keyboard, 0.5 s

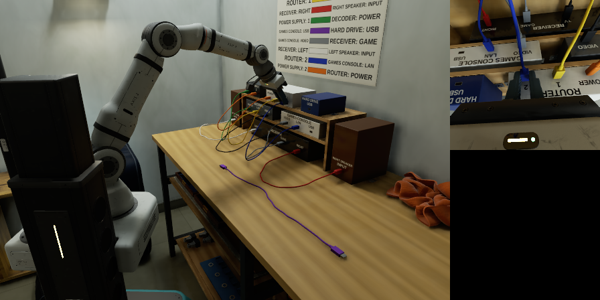R 228 267 1234, 51 82 26, -44 0 90, 14. Base. Camera 491, -1 36 93, 100 3 0

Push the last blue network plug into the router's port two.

> d1 z15
